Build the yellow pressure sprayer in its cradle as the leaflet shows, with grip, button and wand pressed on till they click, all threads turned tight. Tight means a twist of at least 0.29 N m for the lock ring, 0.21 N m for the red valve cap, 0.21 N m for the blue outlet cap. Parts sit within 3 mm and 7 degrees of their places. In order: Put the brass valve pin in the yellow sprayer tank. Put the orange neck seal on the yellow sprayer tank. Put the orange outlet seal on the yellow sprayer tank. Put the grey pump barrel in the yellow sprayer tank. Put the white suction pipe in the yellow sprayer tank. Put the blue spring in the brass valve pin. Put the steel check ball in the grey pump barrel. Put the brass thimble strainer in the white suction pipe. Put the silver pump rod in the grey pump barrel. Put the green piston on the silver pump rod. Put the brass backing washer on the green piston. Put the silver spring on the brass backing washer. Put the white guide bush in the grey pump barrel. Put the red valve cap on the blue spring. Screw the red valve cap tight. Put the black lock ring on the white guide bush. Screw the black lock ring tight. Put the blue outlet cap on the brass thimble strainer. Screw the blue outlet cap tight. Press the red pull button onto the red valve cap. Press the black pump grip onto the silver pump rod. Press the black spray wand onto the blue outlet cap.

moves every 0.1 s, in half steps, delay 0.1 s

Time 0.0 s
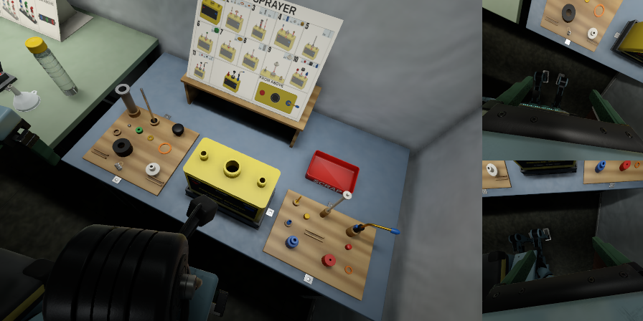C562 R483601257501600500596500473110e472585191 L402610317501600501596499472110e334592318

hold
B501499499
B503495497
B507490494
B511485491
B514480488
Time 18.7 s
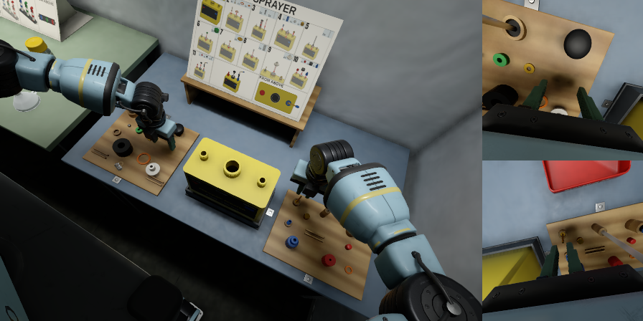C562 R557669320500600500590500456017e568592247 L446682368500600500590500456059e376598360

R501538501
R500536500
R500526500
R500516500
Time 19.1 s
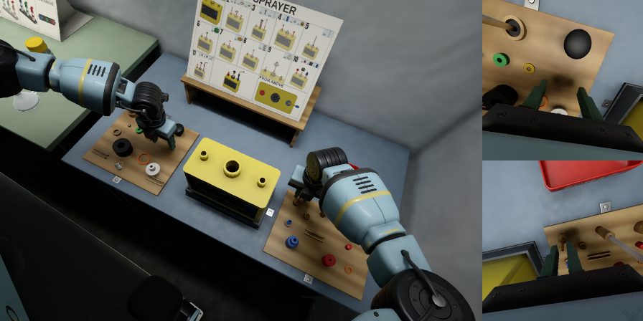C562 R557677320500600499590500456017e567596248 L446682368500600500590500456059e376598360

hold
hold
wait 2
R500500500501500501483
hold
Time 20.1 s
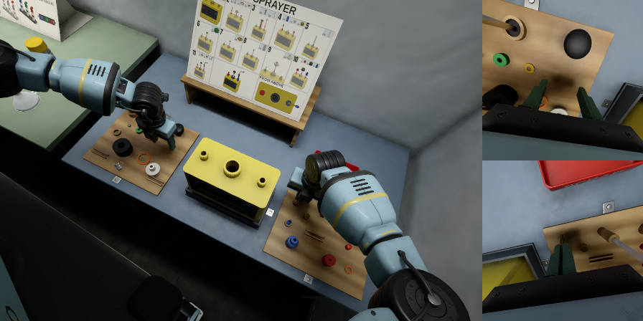C562 R557679320500600500590500456003e567597248 L446682368500600500590500456059e376598360

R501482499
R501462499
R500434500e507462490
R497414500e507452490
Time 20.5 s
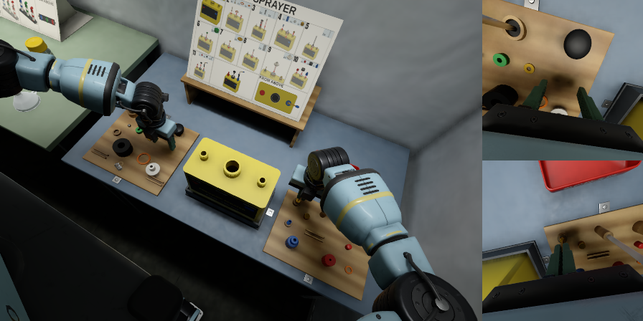C562 R558675319500600500590500456003e568596247 L446682368500600500590500456059e376598360

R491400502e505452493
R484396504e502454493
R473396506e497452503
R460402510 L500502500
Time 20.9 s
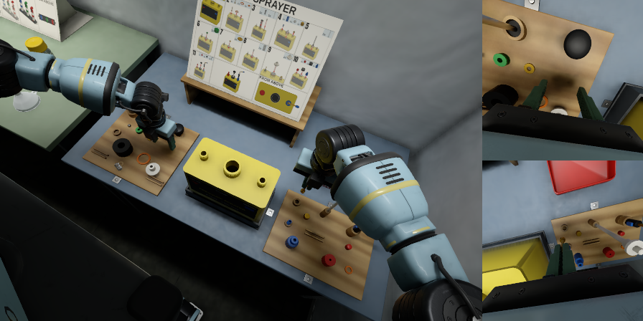C562 R555651320500600500590500456003e569585245 L446682368500600500590500456059e376598360

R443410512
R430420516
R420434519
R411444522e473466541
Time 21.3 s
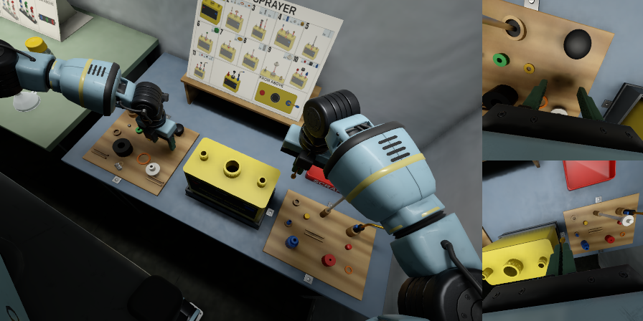C562 R542632323500600500590500456003e566577249 L446682368500600500590500456059e376598360

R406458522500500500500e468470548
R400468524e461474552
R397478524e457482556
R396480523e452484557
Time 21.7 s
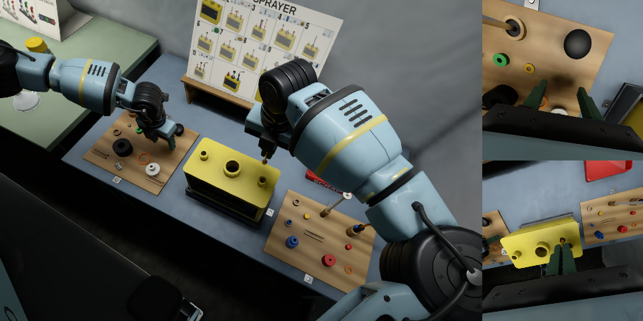C562 R521624328500600500590500456003e559570259 L446682368500600500590500456059e376598360

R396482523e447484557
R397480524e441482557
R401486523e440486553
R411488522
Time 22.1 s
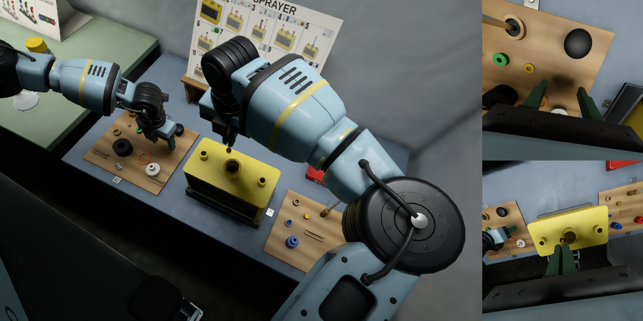C562 R499620333500600500590500456003e548567272 L446682368500600500590500456059e376598360

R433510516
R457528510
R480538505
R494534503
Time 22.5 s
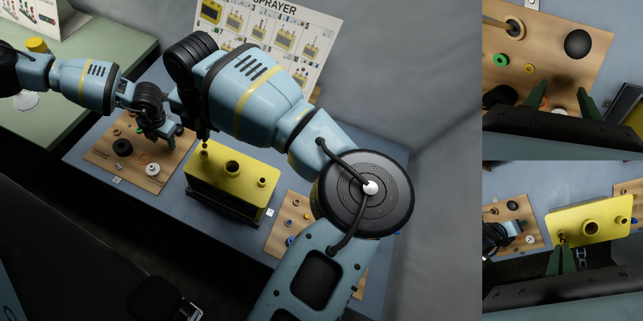C562 R486623337500600500590500456003e538567280 L446682368500600500590500456059e376598360

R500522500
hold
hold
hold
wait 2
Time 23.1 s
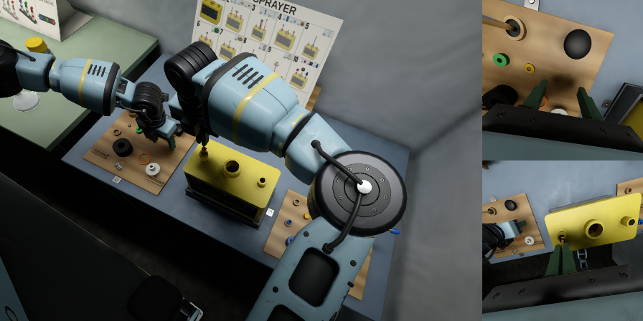C562 R486627337500600500590500456003e538569281 L446682368500600500590500456059e376598360

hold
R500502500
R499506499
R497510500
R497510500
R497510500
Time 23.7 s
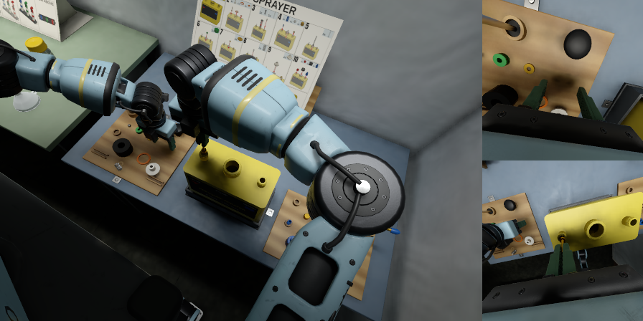C562 R485628337500600500590500456003e538570281 L446682368500600500590500456059e376598360

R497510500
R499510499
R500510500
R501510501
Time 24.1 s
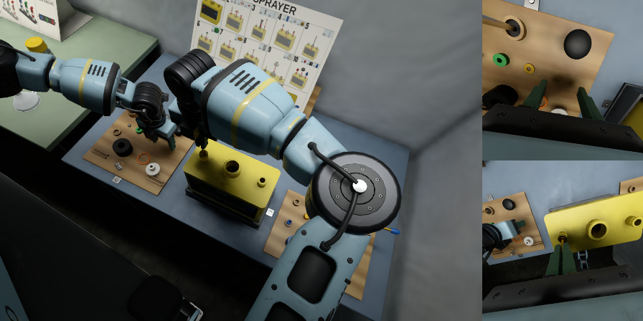C562 R485630336500600500590500456003e538571281 L446682368500600500590500456059e376598360

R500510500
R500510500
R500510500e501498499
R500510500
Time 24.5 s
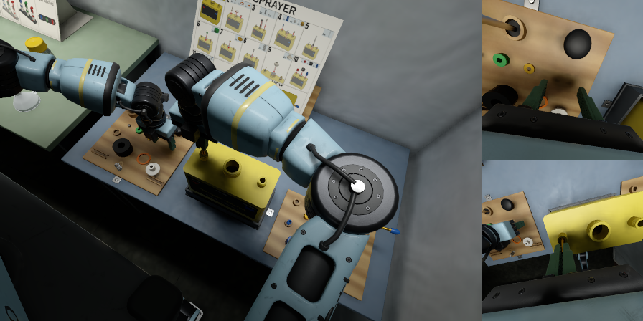C562 R485633337500600500590500456003e538572282 L446682368500600500590500456059e376598360

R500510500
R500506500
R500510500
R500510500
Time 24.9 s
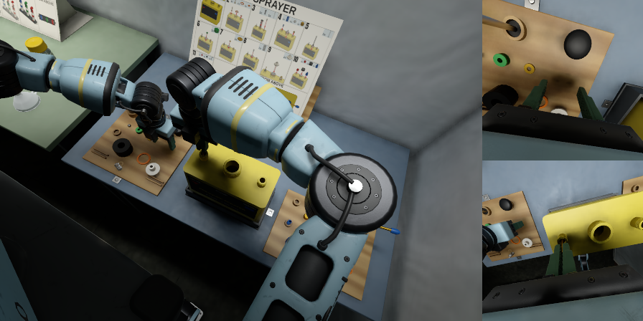C562 R485635337500600500590500456003e538573282 L446682368500600500590500456059e375598360

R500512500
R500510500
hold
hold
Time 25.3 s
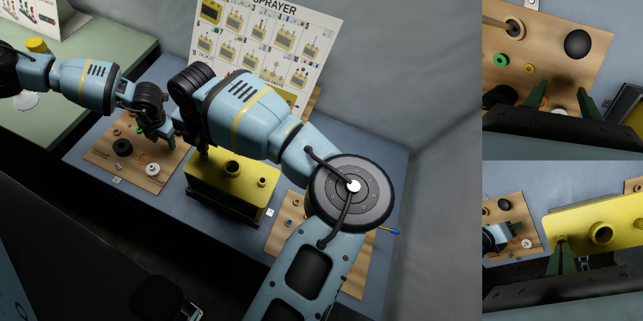C562 R485636337500600500590500456003e538574282 L446682368500600500590500456059e375599360

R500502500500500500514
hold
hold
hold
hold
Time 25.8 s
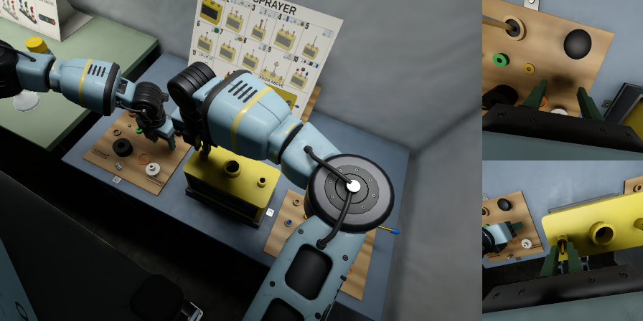C562 R485637337500600500590500456017e538574282 L446682368500600500590500456059e375599360

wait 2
R500482500 L500484500
R501464499 L496468498500498500500
R504450496 L488462492500492500500
R509450489501500499518 L478468485500484500500e472480496
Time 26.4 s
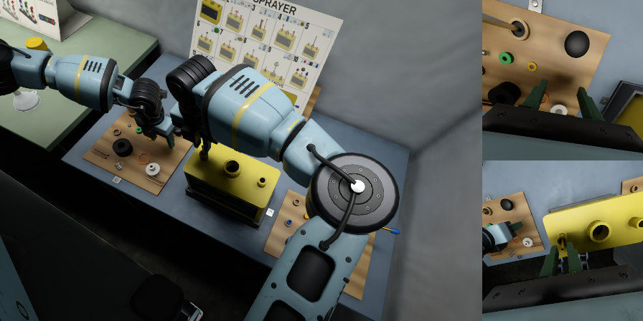C562 R485632336500600500590500456017e539572281 L446678368500600500590500457059e374597360

R521468475 L470480482500474500500e468484494
R537494460500500500500 L467490482500468500500e465488494
R556520443 L464498479500466500500
R565528432 L466496477501466501500
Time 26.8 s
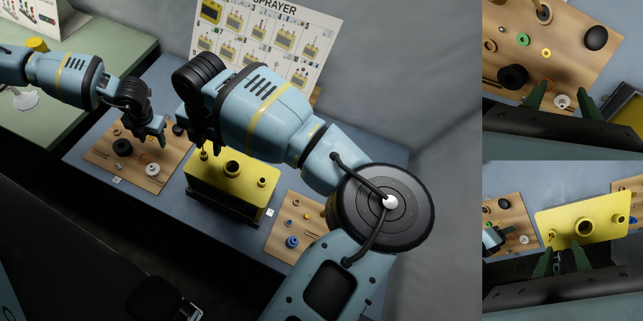C562 R491627330500600501590500456035e544568276 L439674364501600500597499476059e368594359

R567532425e569514431 L464500476500466503500
R568532426e564510425 L464506479499466501500
R568532426 L469520485500474500500
R569534428 L477534486500484500500
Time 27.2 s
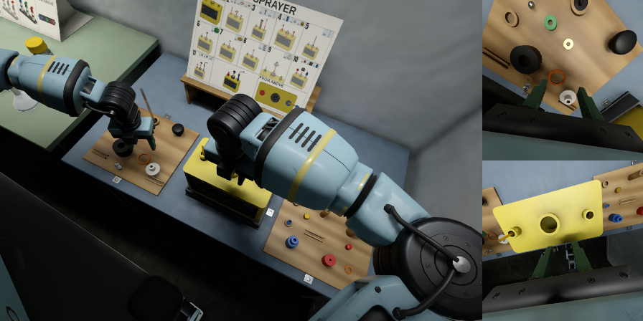C562 R506634314500600501590500456035e558571261 L431675359500600500600500501059e360594358

R571536429 L488536492
R575534434 L494532497500498500500
R578534437e536522407 L500518500
R580534440e528516406
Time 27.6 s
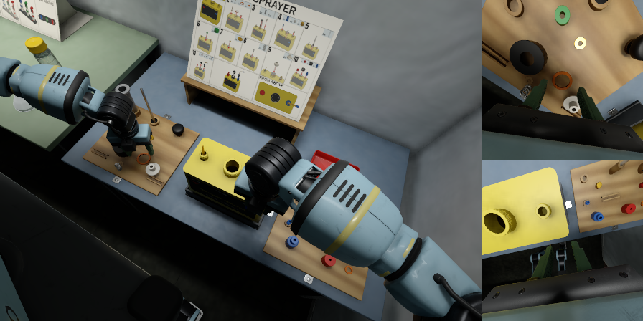C562 R521641299500600501590500456035e569577242 L429682358500600500600500506059e358597357

R583534445 L500500500
R584534450
R587536453
R591536457
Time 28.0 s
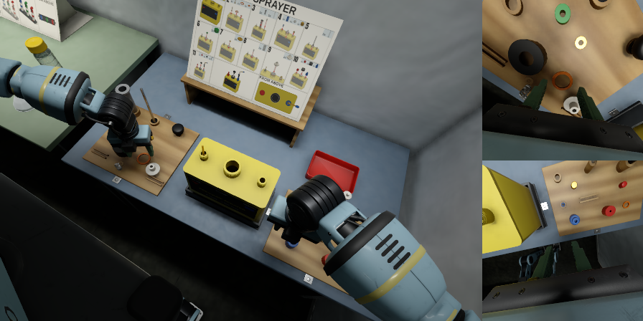C562 R539649287500600501590500456035e574581221 L429682358500600500600500506059e358597357

R594536463
R593534468
R593534471
R597534473e496504463
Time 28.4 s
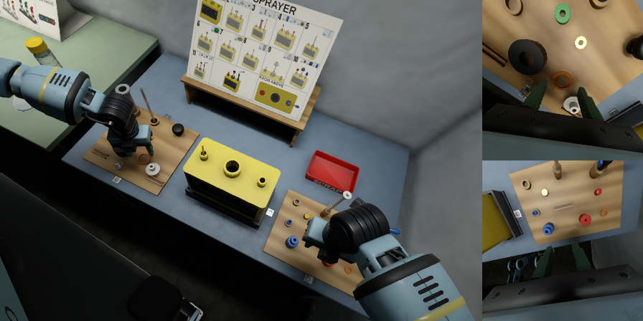C562 R559657279500600501590500456035e574586205 L429682358500600500600500506059e358597357

R597536473500500500500
R594536476
R586544475
R573552479
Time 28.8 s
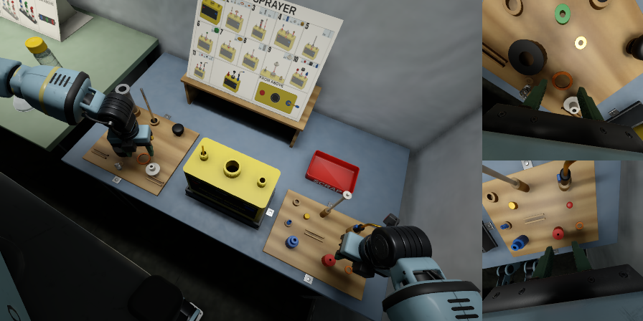C562 R580665272500600501590501456035e573588199 L429682358500600501600500506059e358598357

R552560485
R529564493
R511554498
R503540500
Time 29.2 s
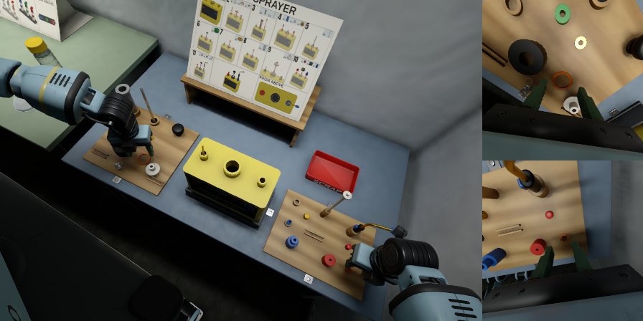C562 R590678269500600500590500456035e573591200 L429682358500600500600500506059e358597357

R500520500
hold
hold
hold
L500510500
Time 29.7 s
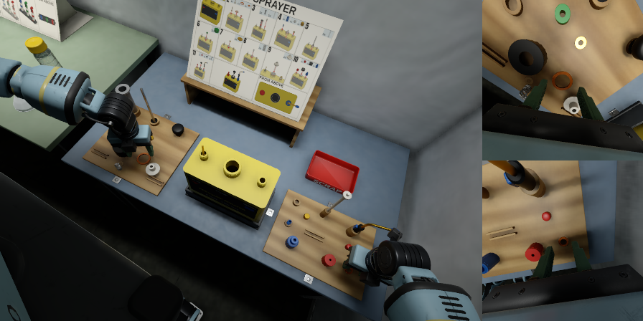C562 R590682269500600501590500456035e574593202 L429682358500600500600500506059e358597357

L500522500
L500526500
L500524500
L499522499
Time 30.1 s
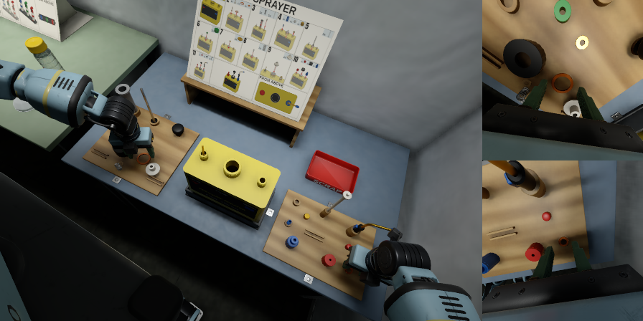C562 R590682269500600501590500456035e574593202 L429686358500600500600500506059e359599357

L500518500
L500510500
L500504500499498501500
hold
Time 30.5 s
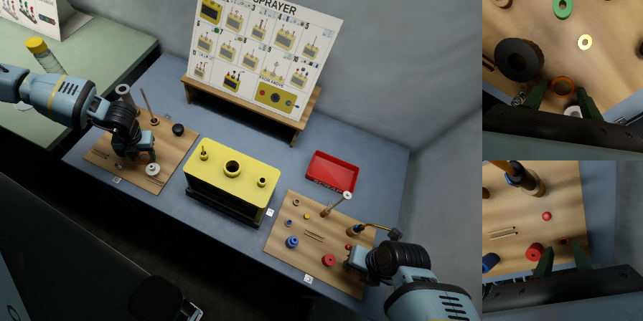C562 R590682269500600501590500456035e574593202 L429689358500600500600500506059e360601357

L500500500500500500500
hold
L500500500
hold
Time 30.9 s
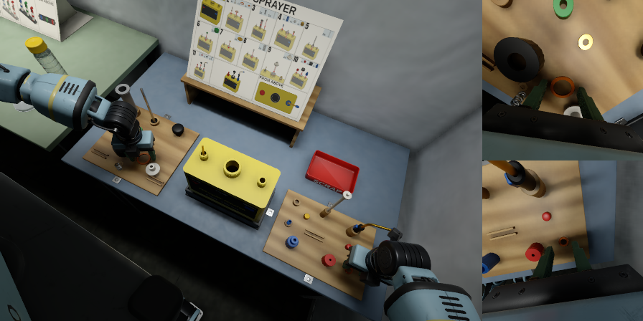C562 R590682269500600501590500456035e574593202 L429689358500600500600500507059e360601357

hold
L500502500
L500504500500500500483
hold
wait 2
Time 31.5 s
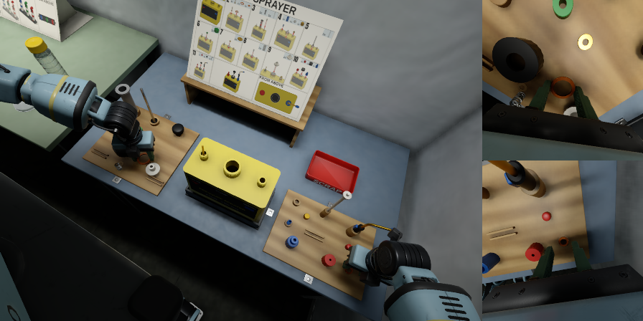C562 R590682269500600501590500456035e574593202 L429690358500600500600500507045e360602357

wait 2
L500484500
L501464499
L506436495e494466503
L512418486e498456504
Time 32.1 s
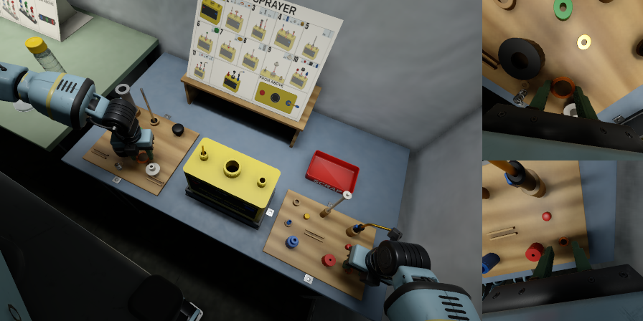C562 R590682269500600501590500456035e574593202 L429686357500600500600500507045e359600357

L525410474500506500500
L537414463500510500500
L550422451500514500500
L558432442499516501500
